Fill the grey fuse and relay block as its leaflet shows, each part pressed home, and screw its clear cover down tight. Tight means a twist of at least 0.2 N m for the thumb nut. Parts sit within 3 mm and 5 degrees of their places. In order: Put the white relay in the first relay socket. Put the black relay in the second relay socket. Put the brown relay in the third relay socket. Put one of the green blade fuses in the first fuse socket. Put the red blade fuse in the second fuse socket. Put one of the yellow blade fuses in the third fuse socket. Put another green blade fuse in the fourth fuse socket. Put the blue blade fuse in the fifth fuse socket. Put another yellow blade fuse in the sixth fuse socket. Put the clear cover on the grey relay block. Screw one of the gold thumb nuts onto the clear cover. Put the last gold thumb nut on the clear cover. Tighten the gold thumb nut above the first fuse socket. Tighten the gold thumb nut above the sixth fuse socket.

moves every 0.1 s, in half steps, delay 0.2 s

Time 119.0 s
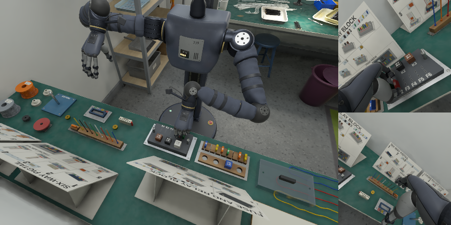C552 R428618404500600500464500407096t515488623i521606624m504606625r487607622l472604602e395605487 L510684364500600500537500593011t516469624i516432625m506455563r490458556l478458551e596657373

L500512500
L500516500
L501520498
L501522498
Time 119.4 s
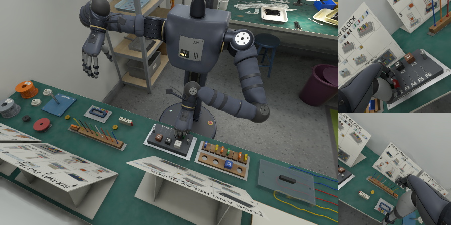C552 R428618405500600500464500407096t515488623i521606624m504606625r487607622l472604602e395605487 L509685364500600499537501593011t516469624i516432625m506455563r490458556l478458551e596658373

L501524498
hold
hold
L501510498
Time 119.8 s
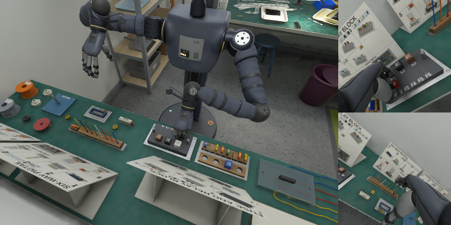C552 R428618405500600500464500407096t515488623i521606624m504606625r487607622l472604602e395605487 L509685364499600499536501593011t515470624i516433625m506455563r490458556l478458551e596658373

L501498498e500490494
L501498498
L500498500t503470488i504529489r500499500
Lt501489497i501510498
Lt500501500i500499500r500501500
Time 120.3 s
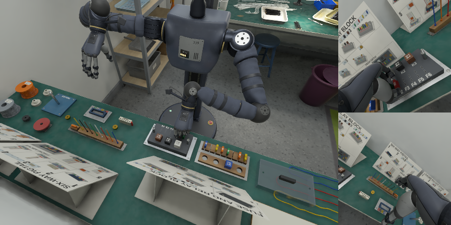C552 R428619404500600500464500407096t515488623i521606624m504606625r487607622l472604602e395605487 L509685364500600500536500593011t516470624i516433625m506455563r490458556l478458551e596657372

Lt500502500i501498500r500501500
Lt501503500i501497500
Li500497500
Lt500502500i500498500
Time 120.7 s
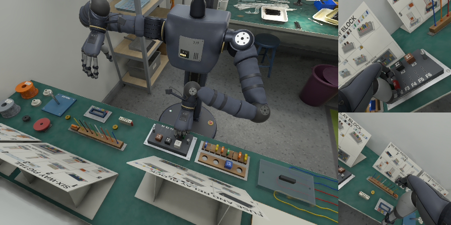C552 R428618404500600500464500407096t515488623i521606624m504606625r487607622l472604602e395605487 L509684364500600500537500593015t515473624i516430625m506455563r490458556l478458550e596657372

Lt500505500i499500500m500501503r500501502l500501502
Li500502500m500500506r500501503l501502505
Li500501500m500500506r500501507l500501504
Lt500501500m500500506r500501506l501501506
Li499500500m500501505
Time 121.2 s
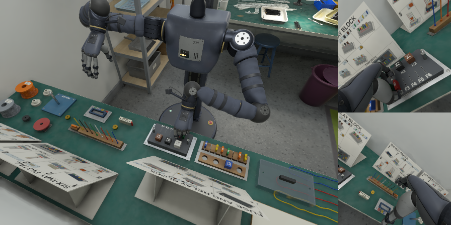C552 R428619404500600500464500407096t515488623i521606624m504606625r487607622l472604602e395605487 L509684364500600500537500593020t516478624i516429625m506455567r490459559l478460554e596657372

Lm500501504r500500502l501501504
Lm500500502r500500502l500500502
Lm500500502l500500501
L500496500
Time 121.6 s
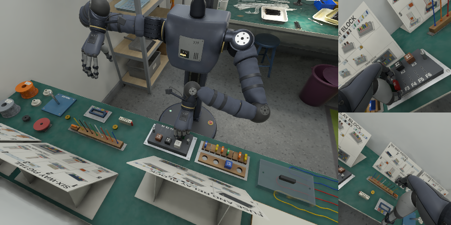C552 R428619404500600500464500407096t515488623i521606624m504606625r487607622l472604602e395605487 L509684364500600500537500593021t516478624i515429625m506456573r490460565l479461559e596657372

L500476500
L502452499
L512438495
L527440491t499503500i500496500r500500501
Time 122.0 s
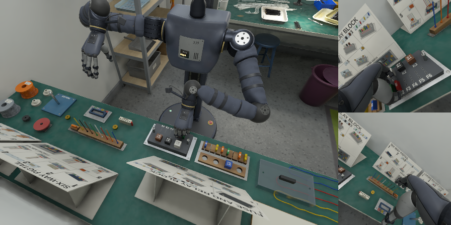C552 R428619404500600500464500407096t515488623i521606624m504606625r487607622l472604602e395605487 L510679363500600500537500593021t516478624i515429625m507456574r490460565l479461559e595655371

L553462481
L574482470
L588496466t500501500i500499500
L592500465e609472534
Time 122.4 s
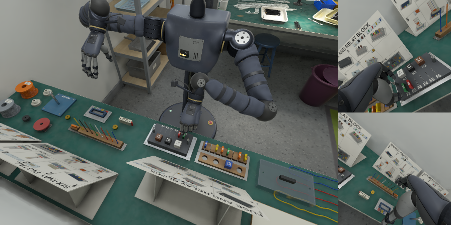C552 R428619404500600500464500407096t515488623i521606624m504606625r487607622l472604602e395605487 L520670359500600500537500593025t515481624i515425625m506456575r490460566l479461559e605650371

L592500465
L590500464
L584506467
L574514470
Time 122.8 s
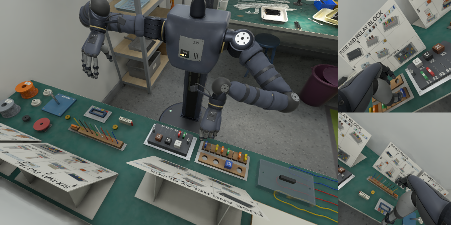C552 R428619404500600500464500407096t515488623i521606624m504606625r487607622l472604602e395605487 L540670352500600500537500593025t515481624i515425625m506456575r490460566l479461559e628643380

L553534479
L530552487
L514556495
L505548497
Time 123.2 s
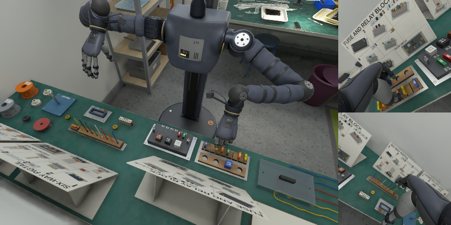C552 R428618404500600500464500407096t515488623i521606624m504606625r487607622l472604602e395605487 L552677347500600500537500593025t515481624i515425625m506456575r490460566l479461559e639640389

L500532500
L498514501
L500504500
hold
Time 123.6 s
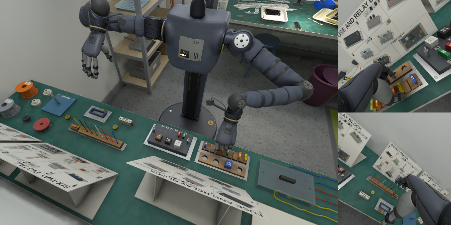C552 R428619404500600500464500407096t515488623i521606624m504606625r487607622l472604602e395605487 L553685347500600500537500593025t515481624i515425625m506456575r490460566l479461559e640642391

L500500500
hold
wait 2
L501512502500502500500
L501524502t500495500i500504500
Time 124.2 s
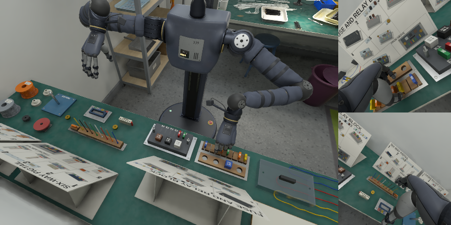C552 R428619404500600500464500407096t515488623i521606624m504606625r487607622l472604602e395605487 L553685347500600500537500593025t515481624i515425625m506456575r490460566l479461559e640642391

L502524501
L499518502t500495500i500504500
L499510502t500496500i500504500
Lt500496500i500504500
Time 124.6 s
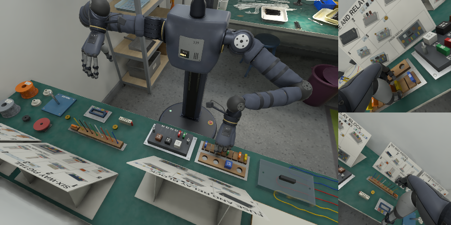C552 R428619404500600500464500407096t515488623i521606624m504606625r487607622l472604602e395605487 L553689347500600500537500593019t515476624i515429625m506456575r490460566l479461559e641643392

Lt500496500i500504500
Lt500496500i500504500
Lt500498499i500503499
Lt500491498i501509498m500500498r500500498l500500499
Lt501485496i502515496m500500497r500500497l500500497
Lt501483495i502516495m500500497l501500497
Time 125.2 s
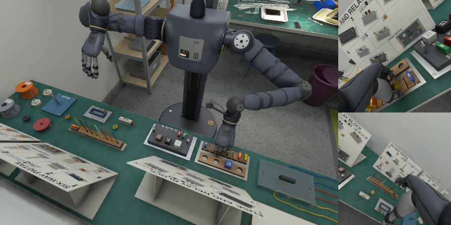C552 R428619404500600500464500407096t515488623i521606624m504606625r487607622l472604602e395605487 L553690347500600500537500593014t515473624i515432625m507456575r490460566l479461559e640643392

L500496500t502483495i503516495m500500497r500500497
L500472500t502483495m500500497r500500497l501499498
L500446500m500500497l500500498
L500428500m500500497r500500497l500500498e501472488
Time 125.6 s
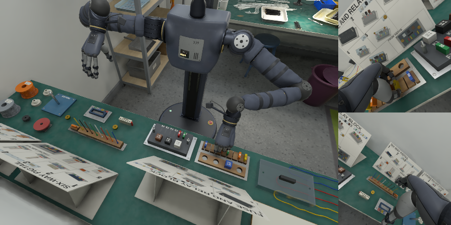C552 R428619404500600500464500407096t515488623i521606624m504606625r487607622l472604602e395605487 L553689347500600500537500593012t515472624i516433625m507456571r491460563l479461556e640642391

L498422501i501516495m500500497l500500498
L486426507m500500497r500500497l500499498
L468436512
L440458521m500500497r499499498l500499498
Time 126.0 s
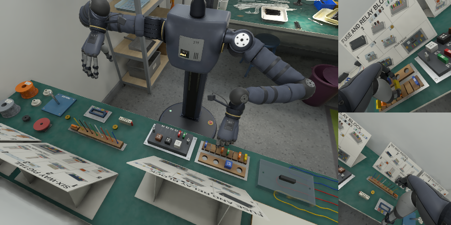C552 R428619404500600500464500407096t515488623i521606624m504606625r487607622l472604602e395605487 L552671348500600500537500593012t515472624i515433625m507456566r491460559l479460553e639638388

L415482531
L401496535
L399500537m500499499r500499499l500499499e388526445
L401500537
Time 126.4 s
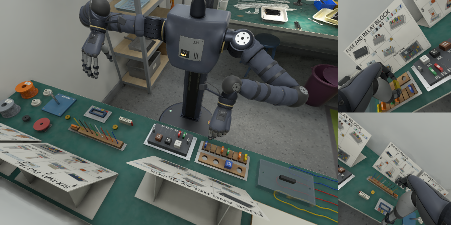C552 R428619404500600500464500407096t515488623i521606624m504606625r487607622l472604602e395605487 L538666353500600500537500593012t515472624i515433625m507456564r490459557l479459552e621644376

L403500538
L405504537r500498499e396500472
L414512533e413486478
L438532523e442502493
